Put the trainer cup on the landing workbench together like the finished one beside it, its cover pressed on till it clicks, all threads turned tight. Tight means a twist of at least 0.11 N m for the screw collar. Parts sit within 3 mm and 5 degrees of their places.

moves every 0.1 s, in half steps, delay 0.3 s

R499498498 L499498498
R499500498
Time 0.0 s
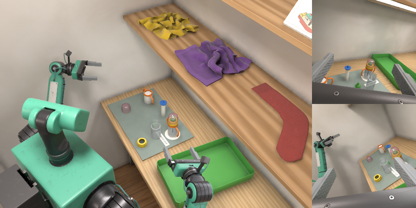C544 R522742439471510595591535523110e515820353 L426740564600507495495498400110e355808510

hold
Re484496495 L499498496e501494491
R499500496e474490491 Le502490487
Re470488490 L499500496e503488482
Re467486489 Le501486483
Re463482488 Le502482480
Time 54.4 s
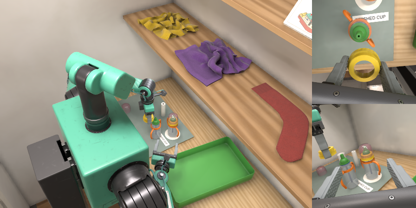C544 R513790489519500598598508481084e517792342 L490792527500600499526499403057e400736552

R457546572489502498500 L522520514500472500500
R458558567491504497500 L516534509500480500500
R467568551492504498500 L507546503502490499500
R474572537494502499500 L502546499
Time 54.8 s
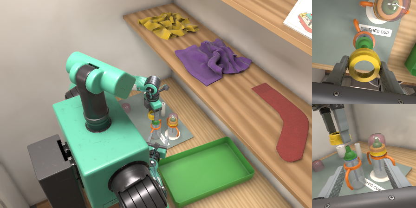C544 R503797506522508597597503478074e512794361 L496792531500600500551500414057e406742551

R485564520496500498500 L499528496
R493548507497500499497 L499508496500500500500
R499526498
hold
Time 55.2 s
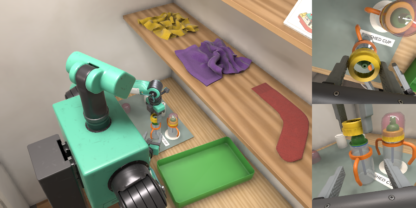C544 R496812519525513596597501475074e501794375 L499801533500600500559500419057e407746549

L499496498
hold
R499498498
hold
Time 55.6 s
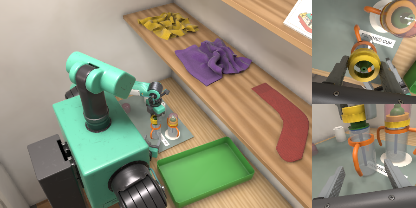C544 R495819520525514596597500475071e500794377 L499803532500600500559500419057e407747549

hold
hold
hold
R499496496
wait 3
Re519498507
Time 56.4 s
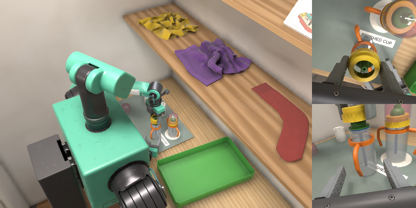C544 R495818520525514596597500475071e500794377 L499802532500600500559500419057e407746549

R501496497e547492516
R503496498e567484524
R503498498e572478528
R503500498e568474533
R503498498e565472536
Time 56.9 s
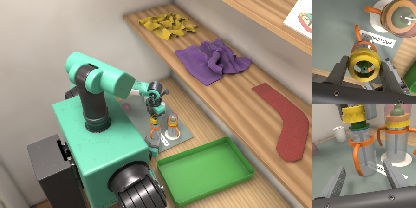C544 R495818520525514596597500475071e504793378 L499802532500600500559500419057e407747549

R503498498502500499500e563468539
R504494507e552468545
R510486529498496501500e530472545
R515482550499494503500e510476547
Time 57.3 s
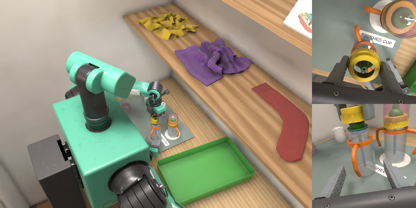C544 R495818520524514596597500475071e519788384 L499802532500600500559500419057e407746549

R516490559e496478551
R513498559
R509502549498498501500
R509500535e496480541
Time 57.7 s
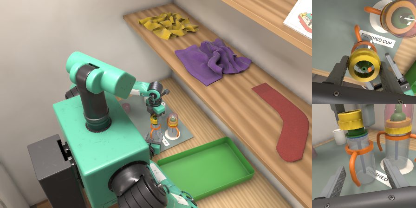C544 R497816526522514596597501478071e527782393 L499802532500600500559500419057e407746549

R506500515500500500500e501484526
R501498502
hold
R499496496500500500480
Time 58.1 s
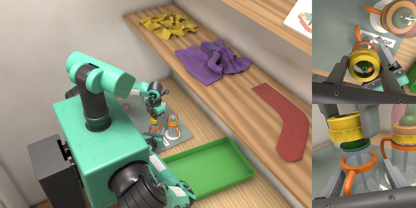C544 R499817537521515597598502479071e525778403 L499802533500600500559500419057e407746549

hold
hold
hold
R499500498500500500493
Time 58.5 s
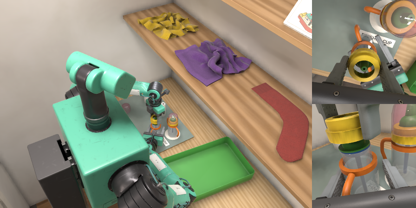C544 R499817538521515597598502479057e525778404 L499802532500600500559500419057e407746549

R499500498500500500504
R499502498
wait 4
L505508497
L509516496
hold
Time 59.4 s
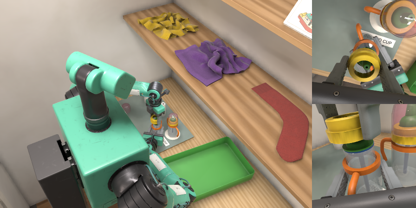C544 R500817538521515597598501479056e524778404 L499802532500600500559500419057e407746549

hold
hold
hold
L501500497
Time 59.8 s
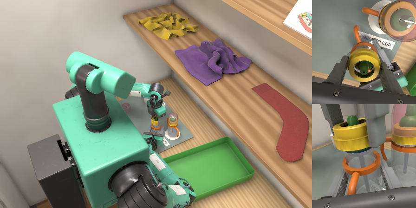C544 R500817538521515597598502479056e525778404 L500805532500600500559500419057e408748548

L501502497500496500500
L499506498500484500500
L499508498500472500500
L499508498500464500500
L499506498500462500500
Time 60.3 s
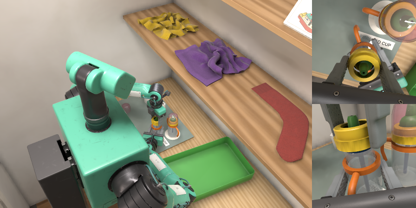C544 R500817538521515597598502479056e524778404 L500805532500600500561500421057e408748548

L499506498500462500500
L499506496500462500500
L499506496500464500500
L499506498500464500500
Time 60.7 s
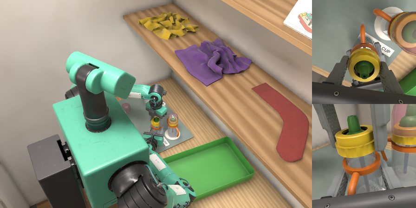C544 R499817538521515597598502479056e524778404 L500807532500600500580500440057e408751546

R501502497 L499510498501464502500
L499510498501466502500
L498506497500478500500
L499504498
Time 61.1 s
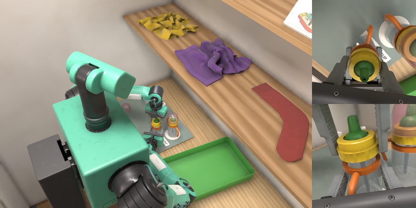C544 R499817538521515597598501479057e524778404 L500809532501600500593499464057e407754544

hold
hold
L499502498500542500504
L499504498500586500500
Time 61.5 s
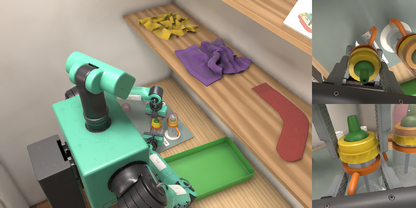C544 R499817538519515597598502480056e525777404 L500809532501600500597499475057e407755543

L501504497500608500500
L501504497500612500500
L501504497500614500500
L501504497499614498500
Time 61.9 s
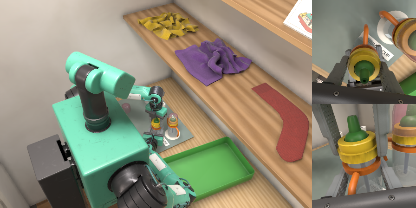C544 R499817538520515597598502479056e525777404 L500809532500600500579500439057e408752545

L499504496499612498500
L501502494499612498500
L501502494500612500500
L501504494499612498500
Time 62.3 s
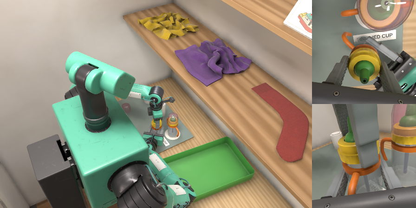C544 R499817538521515597598502479056e525778404 L500810532500600500510500400057e409746550

L501504494499614498500
L500504493497614499500
L500504493498616501500
L500504493498614501500
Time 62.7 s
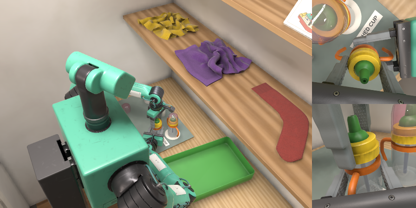C544 R500817538521515597598502479056e525778404 L500810533500600501435501424057e410741553

L500504493497614499500
L498504494497614499500
L497504492498614501500
L497502492500614500500
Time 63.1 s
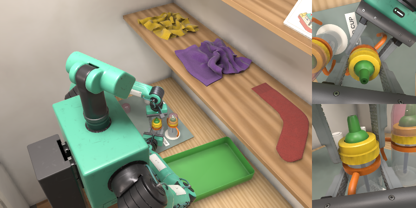C544 R500817538521514597598502479056e525778404 L500810533500600501400500496057e412737555

L497502492498612501500
L498504494498612501500
L498504494498614501500
L497504495498608501500
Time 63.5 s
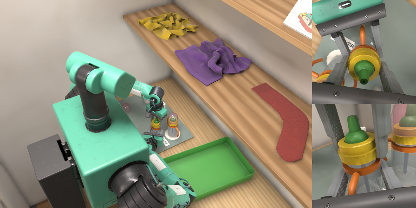C544 R499817538521514597598501479056e525778404 L500810533501600501429500571057e412734556

L497502495500568500500
L497502495500526500511
hold
hold
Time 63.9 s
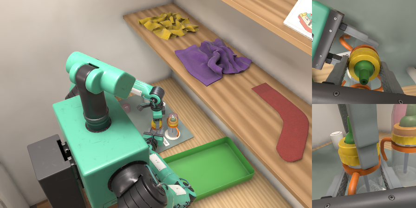C544 R499817538521515597598501479056e525778404 L500810532501600500498500600057e414731558

hold
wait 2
L499498498500456500500
L499498498500412500500
L498498497500392500500
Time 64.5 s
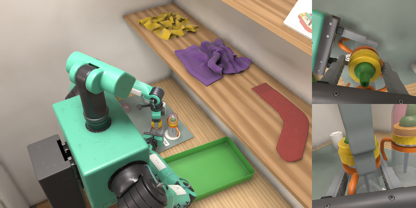C544 R499817538521515597598502479056e525778404 L500811532500600500502500600068e414731558

L499498498500392500500
L499498498500392500500
L501498497500390500500
L501498497500390500500
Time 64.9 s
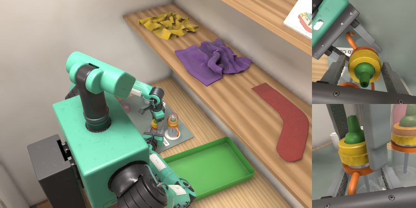C544 R499817538521515597598502479056e525778404 L500811532500600500453500588068e413733557

L499498498500392500500
L499498498500390500500
L501498497500392500500
L501498497500392500500
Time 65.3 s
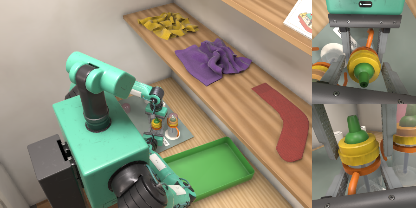C544 R500817538521515597598502479056e525778404 L500811532500600500404500528068e412736555

L499498498500392500500
L499498498500392500500
L499498498501392502500
L498498497501392502500
